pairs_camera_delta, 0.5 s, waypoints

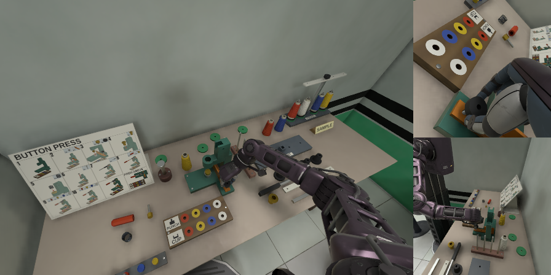R 85 192 685, 0 67 74, -92 29 -26, 13, tips 13 21 104, 13 55 105, 5 38 53, -9 36 47, -18 35 43. Base. Camera 700, 0 -67 -75

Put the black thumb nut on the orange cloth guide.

position x=-1 y=+4 z=+3 rotation rx=+0.5 ry=+0.0 rz=-0.3 grip=-13 thumb thumb_x=+1 thumb_y=+8 thumb_z=-2 index index_x=+1 index_y=-8 index_z=-2 middle middle_x=+0 middle_y=+0 middle_z=+0 ring ring_x=+0 ring_y=+0 ring_z=+0 little little_x=+0 little_y=+0 little_z=+0 | base forward=+0 left=+0 turn_left=+0.0
